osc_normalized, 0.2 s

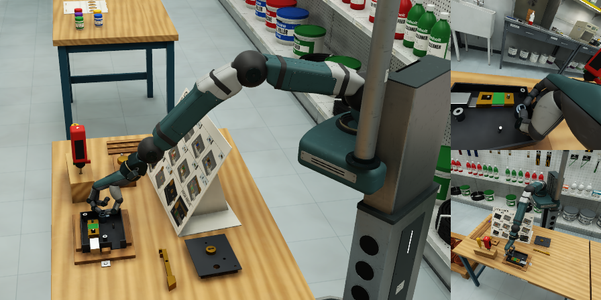R 492 608 37, -16 35 -92, 91 42 0, 3, tips 17 33 107, 19 57 109, 6 44 74. Base. Camera -753 1470 1080, 59 -65 -48, -73 -69 3

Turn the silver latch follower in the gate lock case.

[0.000, 0.000, 0.000, 0.000, 0.000, 0.000, 1.00, 0.000, 0.013, -0.004, 0.002, -0.015, -0.009, -0.003, -0.002, -0.022, 0.000, 0.000, 0.000]
